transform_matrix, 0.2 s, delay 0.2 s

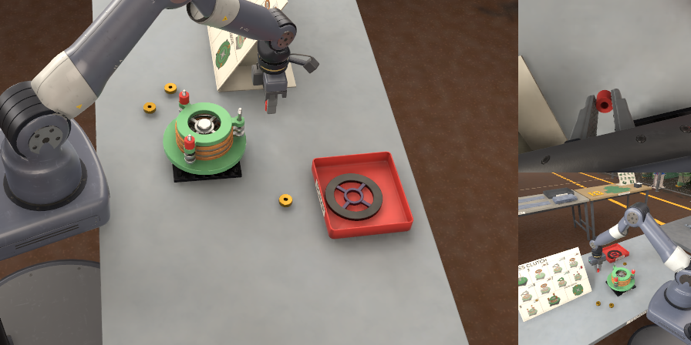R 598 62 860, 1 -1 -100, -30 -95 0, 21. Base. Camera -95 -1137 2277, 31 56 -77, 90 -44 5
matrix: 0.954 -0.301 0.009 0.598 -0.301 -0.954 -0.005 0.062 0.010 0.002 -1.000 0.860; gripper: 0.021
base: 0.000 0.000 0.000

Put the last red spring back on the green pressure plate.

matrix: 0.954 -0.301 0.011 0.580 -0.301 -0.954 -0.004 0.053 0.012 0.001 -1.000 0.931; gripper: 0.000
